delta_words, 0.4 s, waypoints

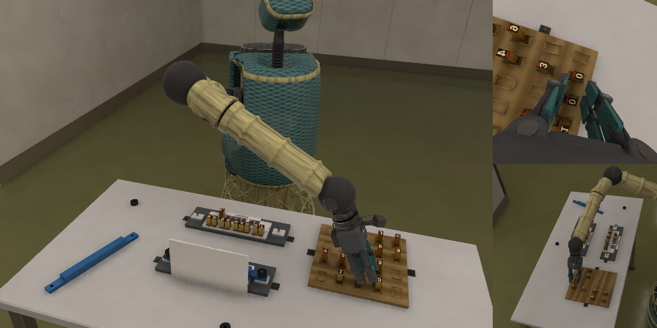R 319 760 820, 41 90 -12, -28 -1 -96, 32. Base. Camera 1703, 1 49 87, 100 -2 0

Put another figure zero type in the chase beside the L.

R down 2 ccw 1 close 32 B500500500
